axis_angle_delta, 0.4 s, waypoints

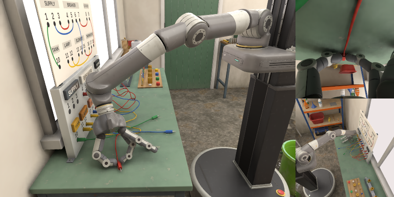R 699 405 7, -21 49 -85, -96 -27 7, 7, tips 0 -18 158, 30 126 156, 0 12 160, -30 124 157. Camera 623 925 479, -5 -91 -41, -100 8 -4

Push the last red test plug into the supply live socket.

position: -0.1 0.0 -0.2; rotation: 0.27 0.39 -0.88 0.1; gripper: 0.0; thumb: 0.0 1.5 -1.0; index: 0.0 -0.8 0.7; middle: 0.0 -2.6 -1.9; ring: 0.0 -0.7 0.6
